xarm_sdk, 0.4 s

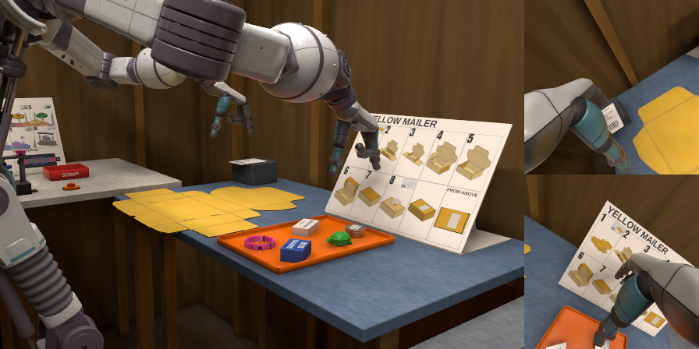R 639 -472 151, 0 0 -100, 100 0 0, 85, tips 21 -14 152, 21 129 153, 9 55 95. L 632 81 190, 0 0 -100, -100 0 0, 85, tips 21 14 152, 22 -129 153, 9 -54 93. Base. Camera -243 -1340 362, 56 81 -19, 82 -57 0
right.set_servo_cartesian([639.0, -471.8, 150.6, 180.0, 0.0, 90.0])
right.set_gripper_position(610)
right.move_thumb(21.4, -13.7, 151.9)
right.move_index(21.3, 129.2, 152.6)
right.move_middle(8.6, 54.9, 95.2)
left.set_servo_cartesian([631.6, 81.0, 190.1, 180.0, 0.0, -90.0])
left.set_gripper_position(608)
left.move_thumb(21.4, 13.9, 151.8)
left.move_index(22.0, -129.3, 152.6)
left.move_middle(8.6, -53.9, 93.0)
base.move(0.0, 0.0, 0.0)

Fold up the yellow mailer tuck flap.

right.set_servo_cartesian([628.2, -446.4, 150.5, 180.5, -0.1, 91.0])
right.set_gripper_position(540)
right.move_thumb(21.4, -8.2, 152.9)
right.move_index(21.2, 116.1, 154.2)
right.move_middle(8.3, 54.6, 92.7)
left.set_servo_cartesian([628.2, 75.8, 184.0, 180.6, 0.5, -95.0])
left.set_gripper_position(536)
left.move_thumb(21.4, 8.2, 153.4)
left.move_index(21.4, -115.8, 154.7)
left.move_middle(8.6, -53.9, 92.9)
